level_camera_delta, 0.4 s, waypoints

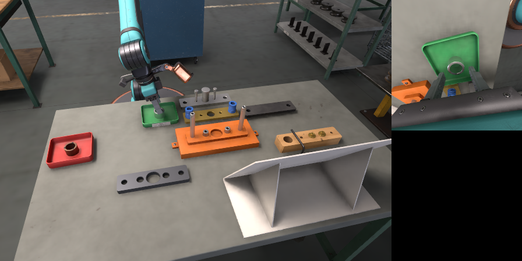R -138 612 784, 25 97 6, -21 0 98, 56. Camera 668, 1 69 73, 100 -1 0

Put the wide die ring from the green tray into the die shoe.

R500524500500500500500
